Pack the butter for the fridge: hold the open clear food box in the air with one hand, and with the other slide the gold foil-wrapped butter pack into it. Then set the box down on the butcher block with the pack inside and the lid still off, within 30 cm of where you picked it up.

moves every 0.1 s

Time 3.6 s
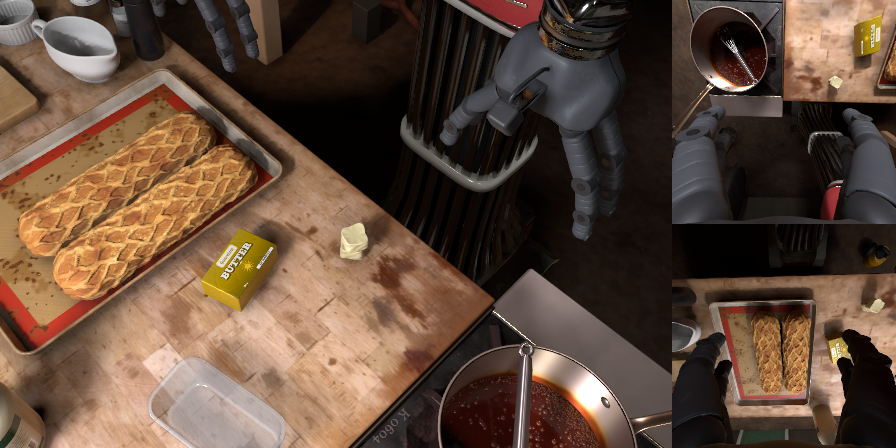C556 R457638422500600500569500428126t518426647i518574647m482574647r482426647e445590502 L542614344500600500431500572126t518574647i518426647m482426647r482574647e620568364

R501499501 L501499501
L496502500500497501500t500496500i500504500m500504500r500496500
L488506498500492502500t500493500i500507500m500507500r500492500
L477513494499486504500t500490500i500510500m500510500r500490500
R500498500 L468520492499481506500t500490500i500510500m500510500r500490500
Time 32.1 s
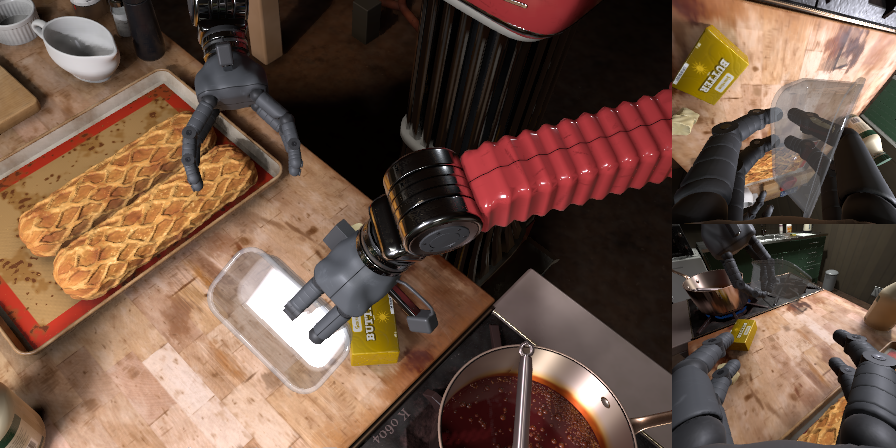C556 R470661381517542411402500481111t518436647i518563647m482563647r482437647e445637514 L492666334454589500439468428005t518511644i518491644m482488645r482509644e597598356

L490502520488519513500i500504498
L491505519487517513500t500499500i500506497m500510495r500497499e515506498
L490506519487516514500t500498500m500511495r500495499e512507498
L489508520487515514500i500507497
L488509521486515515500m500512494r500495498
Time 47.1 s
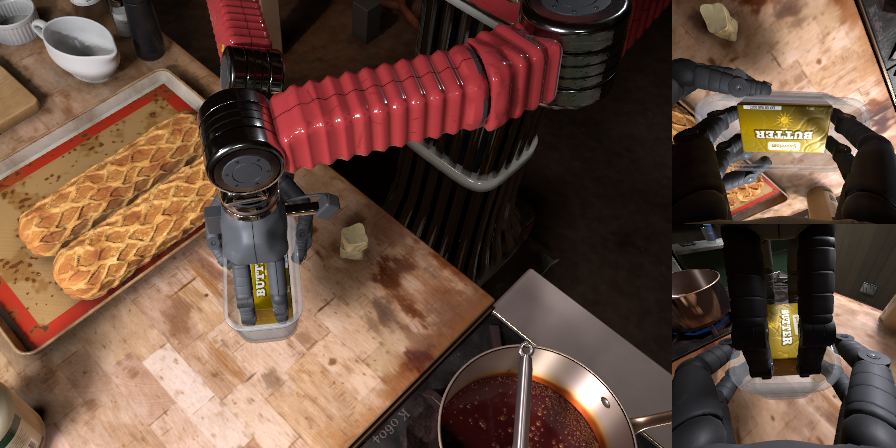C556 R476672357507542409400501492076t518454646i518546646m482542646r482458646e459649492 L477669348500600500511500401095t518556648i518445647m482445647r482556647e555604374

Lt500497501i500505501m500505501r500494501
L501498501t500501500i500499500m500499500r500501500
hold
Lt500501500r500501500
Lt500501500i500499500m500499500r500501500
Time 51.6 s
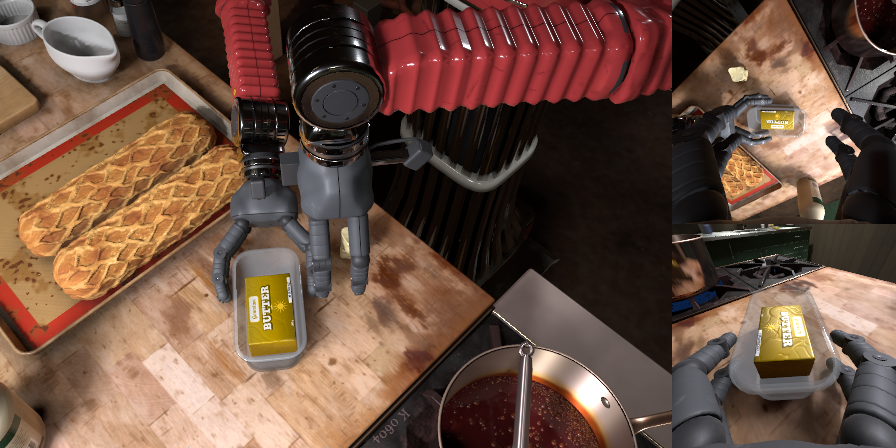C556 R476695357507541409400501493104t518440646i518559647m482560647r482440646e465658491 L498646346500600500511500401105t519561647i518440647m482440647r482560647e579589363

hold
hold
hold
R501497504
R500494513
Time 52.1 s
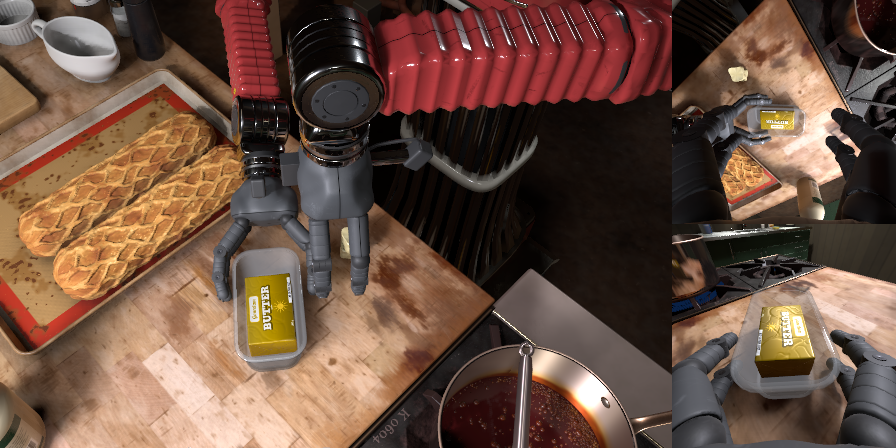C556 R476694358507541409400501493103t518441646i518560647m482560647r482440646e465658492 L498646346500600500511500401105t519561647i518440647m482440647r482560647e579589363

R498490524
R497483533 Lm500499500
R498473535
R499461530
R499452523e481485520
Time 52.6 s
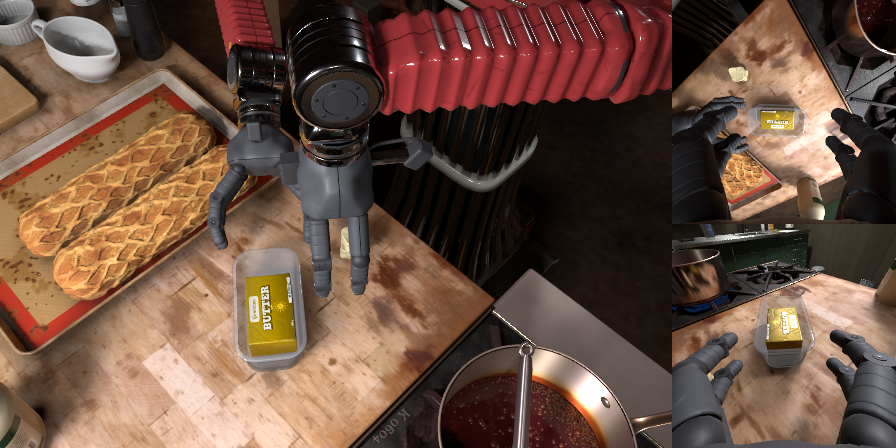C556 R475681373506541409400500493103t518441646i518560647m482560647r482440646e459659506 L498646346500600500511500401105t519561647i518440647m482439647r482560647e579589363

R499449518e482480513
R499455514e485481509
R500465511e489485506
R501479507e493491503
R501488503e497495501
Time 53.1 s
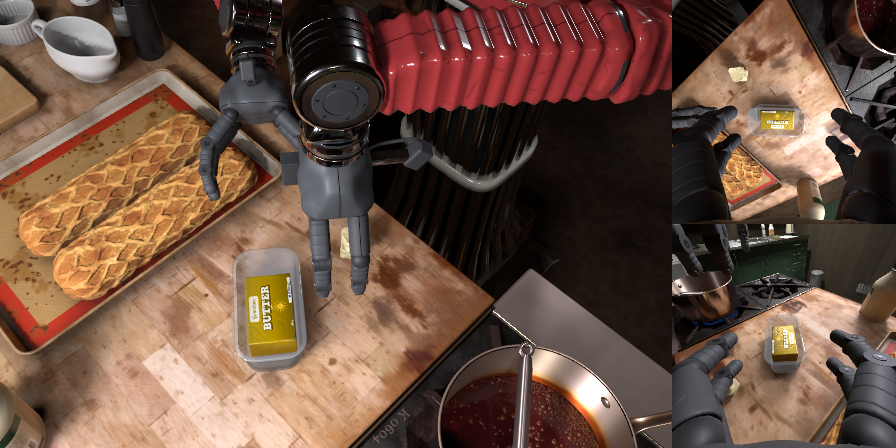C556 R475664378506541409400501493103t518441646i518560647m482560647r482440646e452651511 L498646346500600500511500401105t519561647i518440647m482439647r482560647e579589363

Re499499500
hold
hold
hold
hold
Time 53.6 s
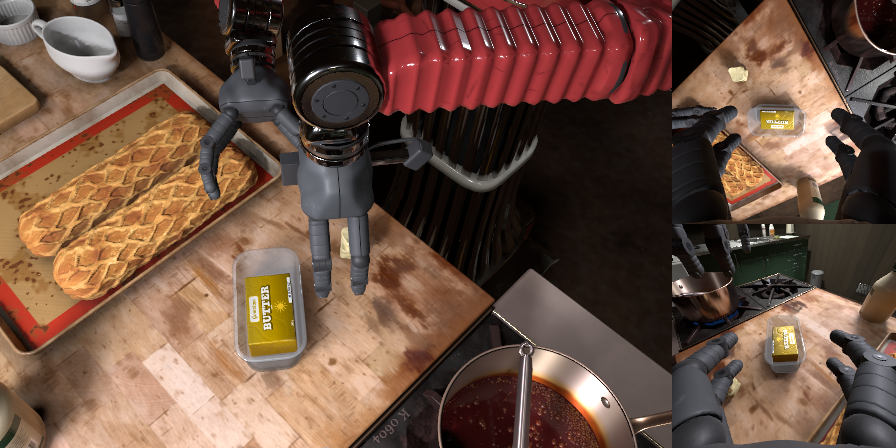C556 R475664378507541409400501493103t518441646i518560647m482560647r482440646e452651511 L498646346500600500511500401105t519561647i518440647m482439647r482560647e579589363

hold
hold
hold
R501498501
hold
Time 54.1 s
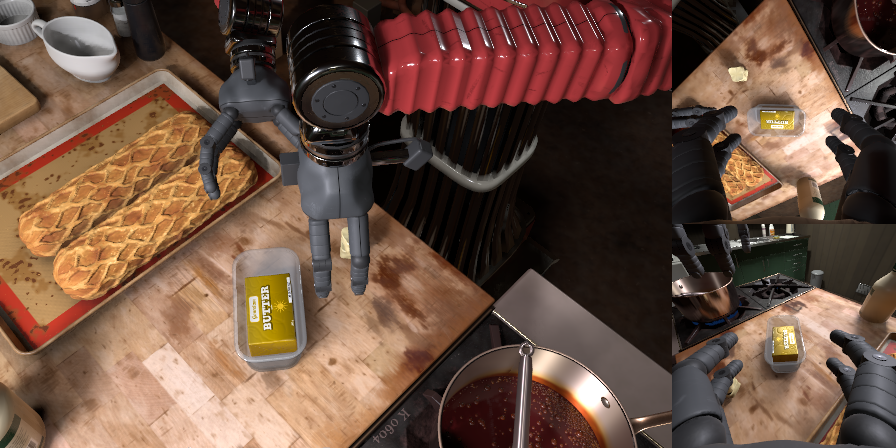C556 R475664379507541409400501493103t518441646i518560647m482560647r482440646e452651511 L498646346500600500511500401105t519561647i518440647m482439647r482560647e579589363

hold
hold
hold
hold
hold
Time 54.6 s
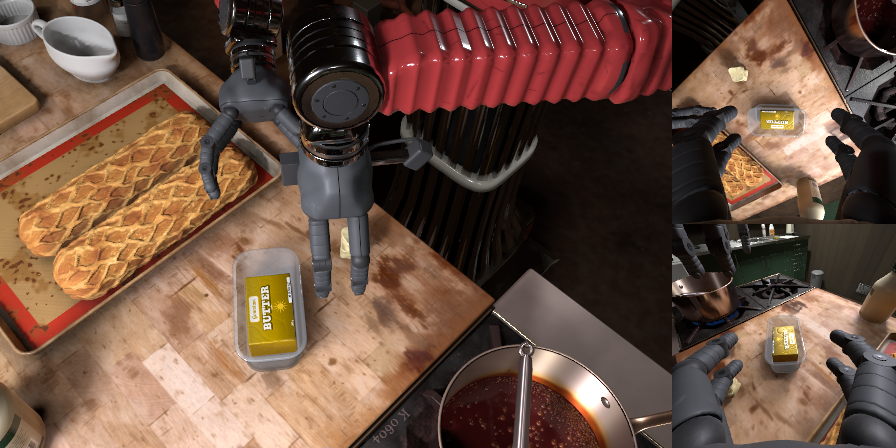C556 R475664379507541409400501493103t518441646i518560647m482560647r482440646e452651511 L498646346500600500511500401105t519561647i518440647m482439647r482560647e579589363

hold
hold
hold
hold
hold
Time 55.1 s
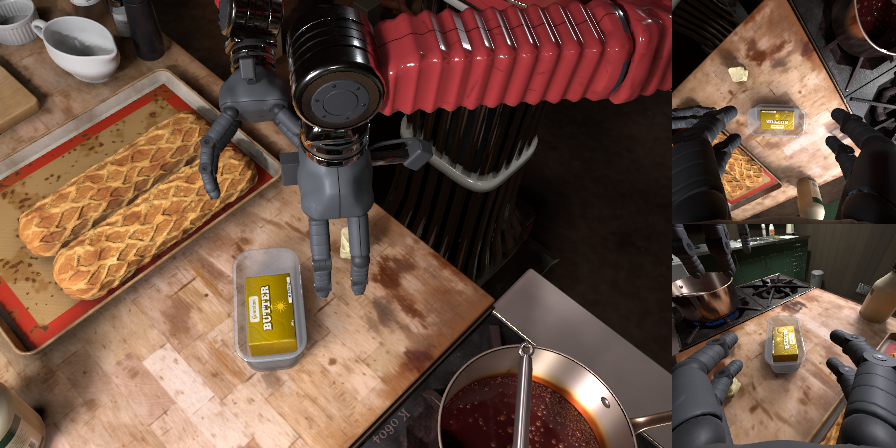C556 R475664379507541409400501493103t518441646i518560647m482560647r482440646e452651511 L498646346500600500511500401105t519561647i518440647m482439647r482560647e579589363

done
